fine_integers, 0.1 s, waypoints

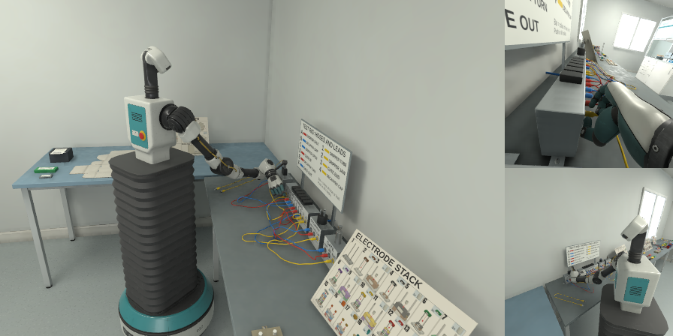R 426 -527 54, 4 -59 -81, -78 -52 34, 10, tips 16 29 106, 17 65 108, 7 43 72, -10 42 62, -21 39 57. Base. Camera -957 -1332 846, 74 56 -37, 61 -79 4
42621,-52702,5360,23158,-11001,4024,1009,1604,2906,10612,1744,6485,10803,670,4346,7177,-1039,4189,6160,-2144,3947,5688,0,0,0

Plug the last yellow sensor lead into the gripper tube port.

42770,-52294,6145,23255,-10900,4055,998,1658,2971,10616,1733,6545,10775,669,4352,7222,-994,4000,6489,-2091,3946,5755,19,19,0
